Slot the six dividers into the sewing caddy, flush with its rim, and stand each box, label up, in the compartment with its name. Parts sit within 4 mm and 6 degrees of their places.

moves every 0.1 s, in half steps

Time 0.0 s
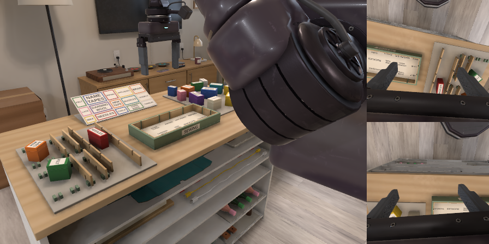C525 R572553484500600500434500425110e634468442 L483541431500600500434500425110e490467353

R500498497 L500498497
R500494497 L500494497
R500480497e495482504 L502482496e501486504
R502464496e495464504 L500466494e498468504
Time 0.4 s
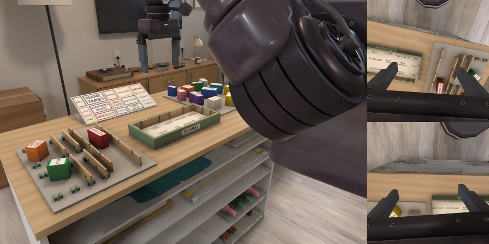C525 R572550484500600500434500425110e634466442 L483538431500600500434500425110e491465354

R502452496e496454501 L500454494e501458504
R502446496e494454500 L502448496e508458506
R500448497e493456501 L500448497e508458506
R500456497e494458502 L500454497e505460506
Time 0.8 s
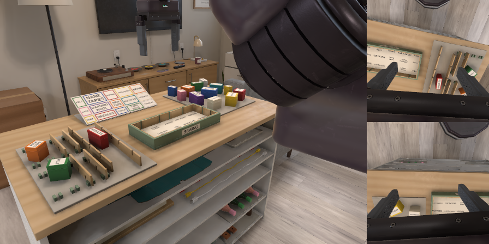C525 R572539484500600500434500425110e634456441 L483527430500600500434500425110e491455353

R500462497e494460505 L500462497e502464506
R500460497e495460504 L500462497e502464506
R500460497e495460504 L500462494e500464506
R502470496e497464508 L500470494e494466505
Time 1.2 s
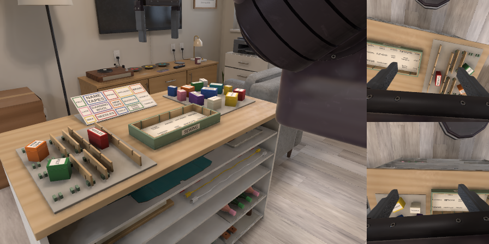C525 R572531484500600500434500425110e634447442 L483519431500600500434500425110e491446353

R500486494
hold
hold
hold
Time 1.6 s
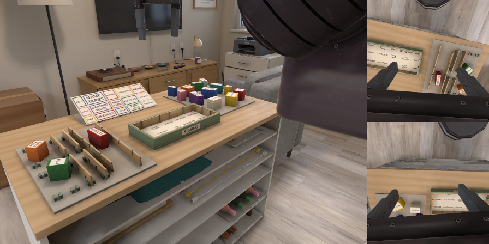C525 R572531484500600499434500425110e634445442 L483518431500600500434500425110e490444354

hold
hold
R503498497
R507500502501502502500
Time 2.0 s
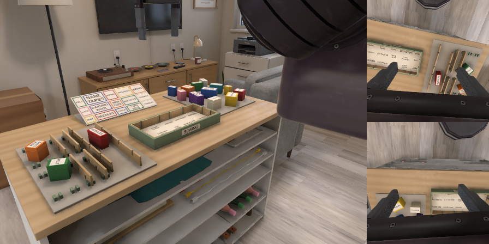C525 R572530484500600500434500425110e634445442 L483518430500600500434500425110e490444353

R514502507503506503500
R521504508501510504500
R529506509500512506500
R533508511500514506500
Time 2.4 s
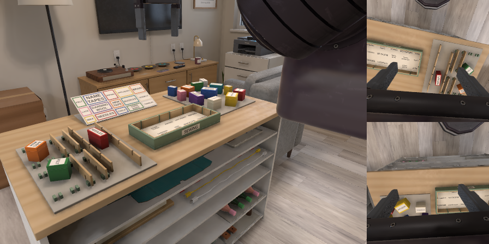C525 R578532487496600500429497430110e639448441 L483518431500600500434500425110e490444353

R535514512501514507500
R537520512501516507500
R538528510498518507500e535540504
R534536505497516508500e536550508
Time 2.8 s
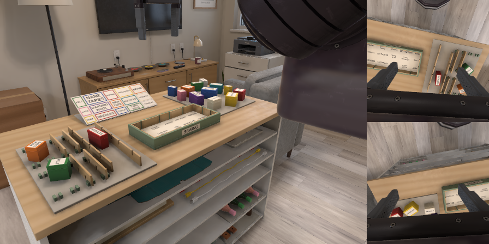C525 R585538490490600500421492440110e647455441 L483518430500600500434500425110e490444353

R531544502497514508500e535556506
R524548497495514507500e529558509
R513554491492512507500e528564513
R504558486492510507500e519566518
